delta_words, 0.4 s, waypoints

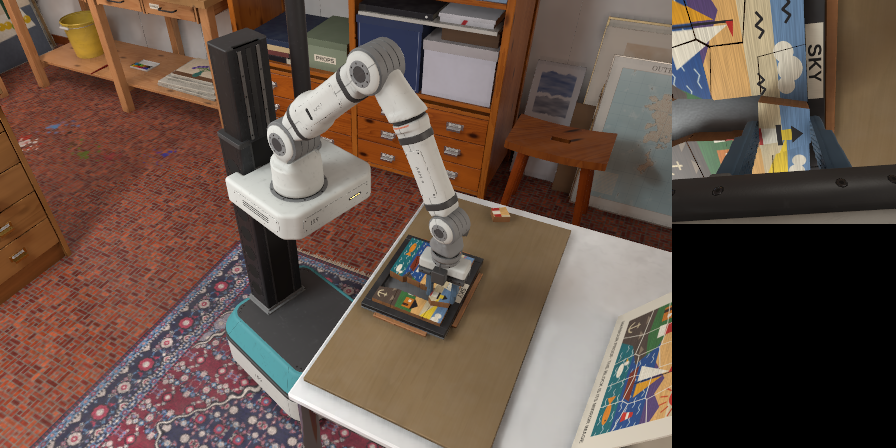R 215 1015 917, 0 100 1, 87 0 -50, 48. Base. Camera 1078, -3 65 76, 100 4 0

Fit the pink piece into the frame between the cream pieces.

R down 18 near 1 tipaway 0 close 12 B501500500
